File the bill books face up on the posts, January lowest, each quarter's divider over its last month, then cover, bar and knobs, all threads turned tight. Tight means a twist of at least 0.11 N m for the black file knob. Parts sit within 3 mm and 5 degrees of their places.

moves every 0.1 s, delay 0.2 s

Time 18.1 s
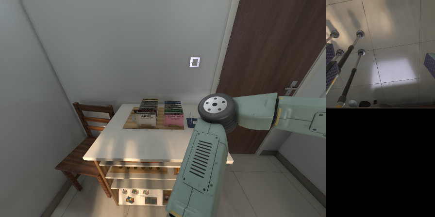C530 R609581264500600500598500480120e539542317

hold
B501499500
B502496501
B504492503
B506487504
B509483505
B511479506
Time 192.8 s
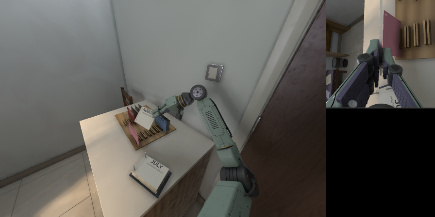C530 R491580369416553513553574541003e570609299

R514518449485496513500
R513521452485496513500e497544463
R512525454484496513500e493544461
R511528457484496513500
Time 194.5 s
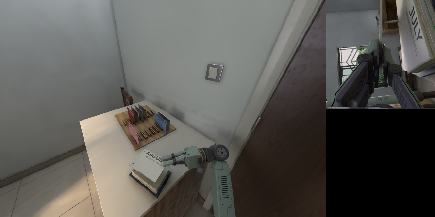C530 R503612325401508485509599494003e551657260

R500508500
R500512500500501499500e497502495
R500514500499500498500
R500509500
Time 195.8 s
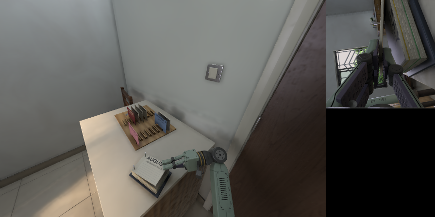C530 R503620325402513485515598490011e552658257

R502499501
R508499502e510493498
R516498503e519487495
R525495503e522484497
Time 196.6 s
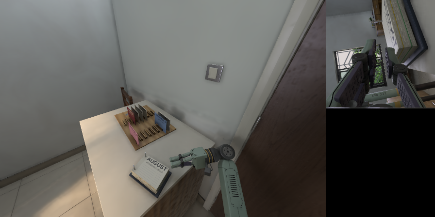C530 R514615330402517486518598494014e562649259

R479486540514502489500
R475485544515502488500
R474484546516502488500e510467539
R474483547516503488500
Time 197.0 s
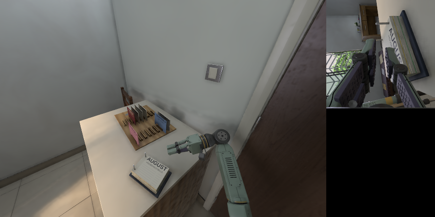C530 R507610345406532491531595510014e568638273

R474482547516503488500
R473481547515503489500
R474481547515503489500
R473481548516503488500
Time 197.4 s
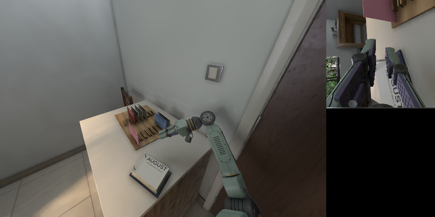C530 R496602364412548502547584529014e569623290

R474481548516503488500
R474483547516503488500
R475485546516503488500
R475487545517503488500
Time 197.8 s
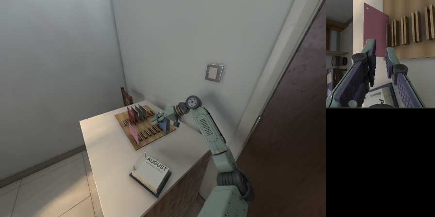C530 R486595383422560516560567544014e564609305

R476490544516503488500
R477493542516502488500
R479496538516502488500
R481500536517503488500e486482513
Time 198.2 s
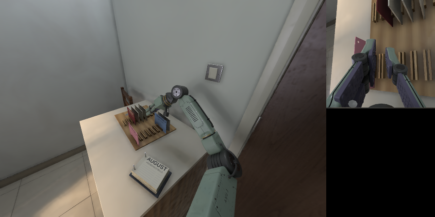C530 R476590401433567532571544554014e556597316

R481504534517503488500
R483510530516503488500
R485515526515502488500
R487520522514502490500
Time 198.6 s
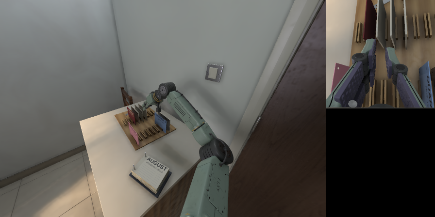C530 R468591415446568549578519559014e549591322

R489521518511502492500
R494515510506501496500
R498507503
hold
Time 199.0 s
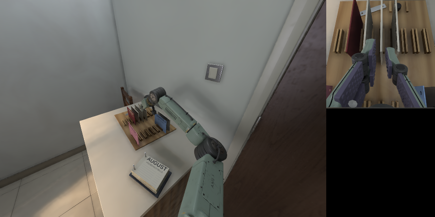C530 R463598423455566560580500560014e546593323

hold
R496511506500501499500
R492521511
R489526514e489508504
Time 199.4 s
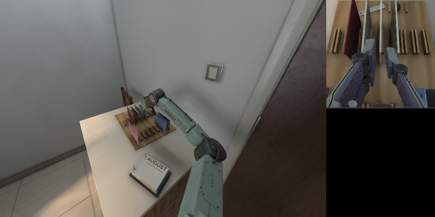C530 R462601424456566561581500559014e545594324

R490524513501500500500e490507504
R493518510
R495512506
R498504503
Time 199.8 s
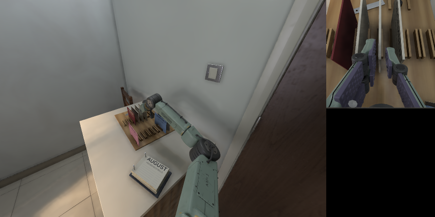C530 R459610429456566561581499559014e541597325

hold
hold
R500500500500500500486
hold
hold
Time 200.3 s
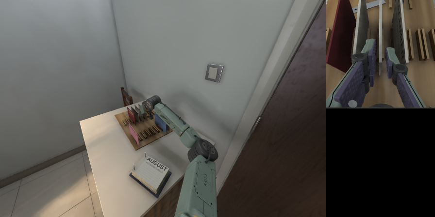C530 R458611429456566561581499559013e540598325

hold
hold
hold
hold
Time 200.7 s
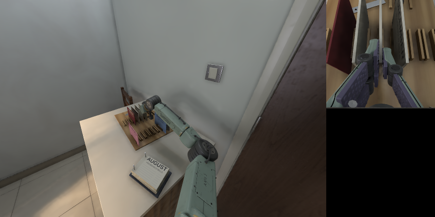C530 R458611429456566561581499559003e540598325

hold
R500496500
R500488500
R500477500
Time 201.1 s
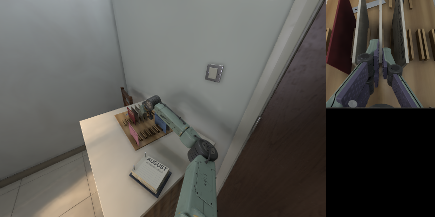C530 R458610429456566561581499559003e540598325

R500466500
R500459500e497475504
R499455500e496471504
R500454500
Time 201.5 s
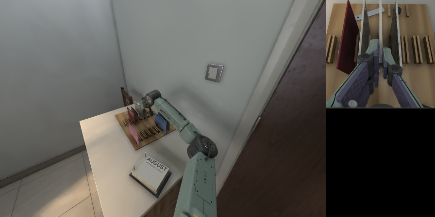C530 R458598429456566561581499559003e539591327

R500452500
R500464500
R499481500
R500496500
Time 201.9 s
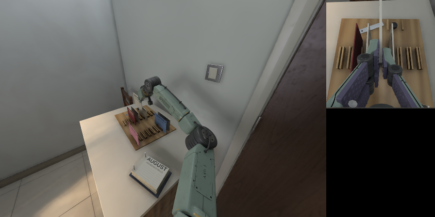C530 R458580429456566561581499559003e536580329

hold
hold
R508496482494499505500
R516492463488498510500e525506490
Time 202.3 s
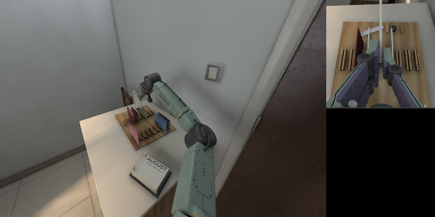C530 R458579429456566561581499559003e536579329

R521490453486498513500e532511485
R521493451485497513500e531512484
R521498451484497512500
R522499450484496512500
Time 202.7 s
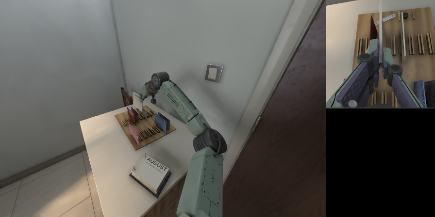C530 R466575412444567548578523559003e548583323

R522502448485496513500
R522505448485497513500
R523508447484497513500e524532475
R522509448484496512500e522530474
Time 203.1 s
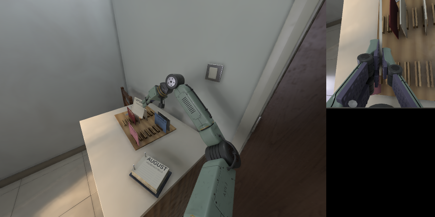C530 R476576388429564530568551553003e558594315

R522511448484496512500e519534472
R522514449484496512500e515538471
R522516449484496513500e513541467
R521517451485496513500
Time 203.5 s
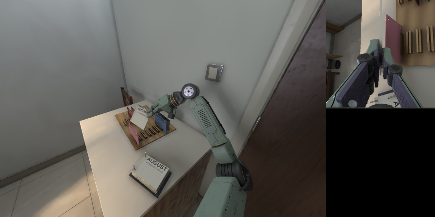C530 R484581369419556515557570544003e567608303

R521520452485497513500
R519521455485497512500
R518523458484496512500
R517524459484496512500
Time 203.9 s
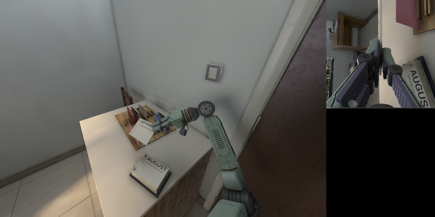C530 R492588350409542502541586530003e568627288

R517526462485496513500e487541462
R515528464485496513500
R514529469485496512500
R512529473485496511500
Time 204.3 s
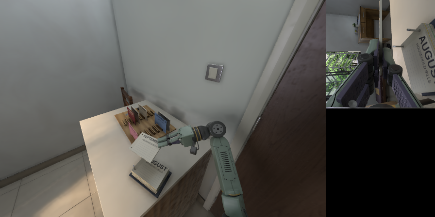C530 R500600333403522490521597509003e563644272

R508528480488497509500
R504524488493498506500
R502515494496499503500
hold
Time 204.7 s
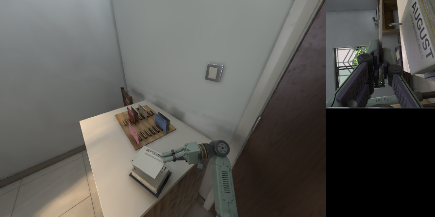C530 R503610326402509485510599496003e552657262

hold
hold
R500502501501501499500
R501504501
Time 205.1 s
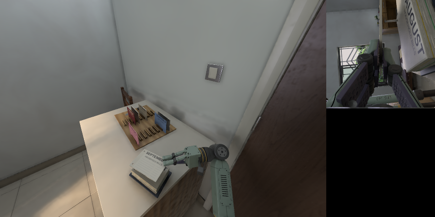C530 R503611325402508484509599494003e551658261

R501507501
R500508501
R500512500499501499500
R500514500499501498500e500501492
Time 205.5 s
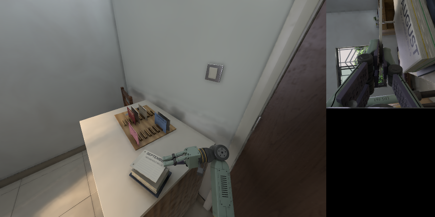C530 R503614326401509485510599495003e549658261

R500511500e503499494
hold
hold
hold
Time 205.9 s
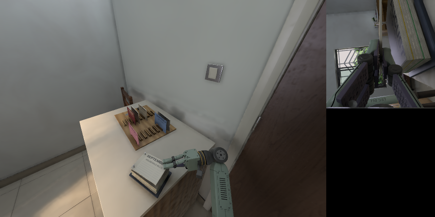C530 R503618326402510486511599494003e549659259

hold
R500501500498500498500e506496499
R499503501497500496510e511493498
R500502500498500496508
R500501500
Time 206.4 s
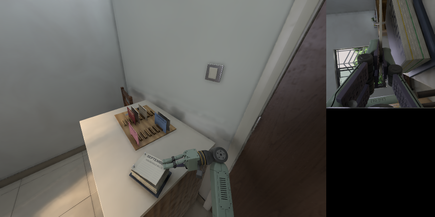C530 R503618326402512485513599492003e552657258

hold
R501500501
R507499501e509494498
R516497502e519487496
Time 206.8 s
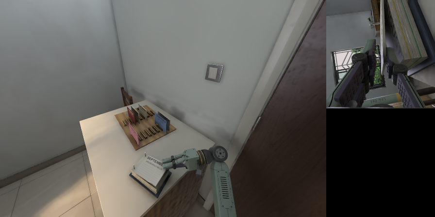C530 R503619326402515485516598491014e553657258

R525495504e522484497
R529492505e519484501
R523490504503500497500
R513489503508501494500
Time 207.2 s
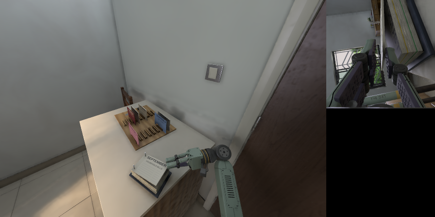C530 R511617327402515485516598491014e561651258

R501491504512502491500
R492494506514502489500
R485495509515501488500
R482493511515502488500
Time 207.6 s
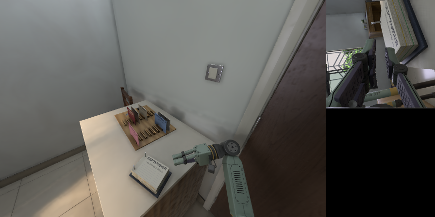C530 R515613329404525490525597503014e565646260

R480492512515502488500
R477490514515502488500
R473489516515502489500e509483517
R472489517515502489500
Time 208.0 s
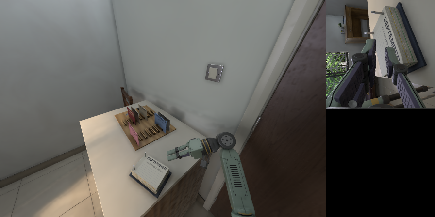C530 R506610334411545500544586525014e569641266

R471488518516502489500
R470488518516502489500
R470488518515503489500
R470488519515503489500
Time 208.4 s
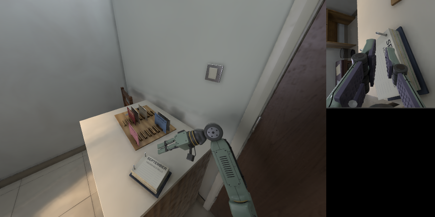C530 R495606341419557512556573540014e572633275

R470488518515502489500e503473528
R470489518515502488500
R472490517515502488500
R475491517516502489500
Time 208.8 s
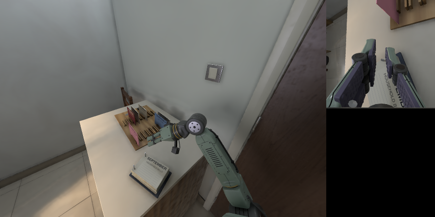C530 R483600348430566527568552551014e573621287

R477492515516502489500
R480494513515502488500
R484496511515503488500
R488498510515502489500
